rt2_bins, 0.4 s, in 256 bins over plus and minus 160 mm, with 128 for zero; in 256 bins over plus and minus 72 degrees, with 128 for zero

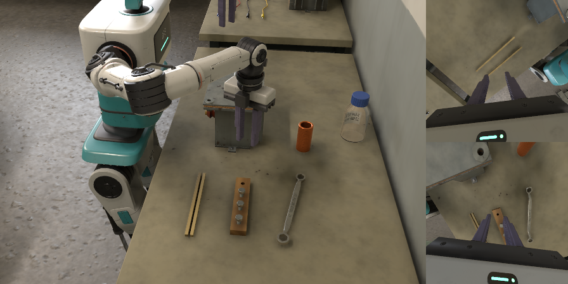R 428 -251 1047, 0 1 -100, 89 -46 0, 35. L 300 375 1134, 0 -1 -100, -52 -85 1, 47. Base. Camera 476 -1282 1784, -11 80 -59, 99 14 0

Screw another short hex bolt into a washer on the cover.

0 126 79 81 128 128 185 185 128 128 128 128 128 128 162 128 128 128
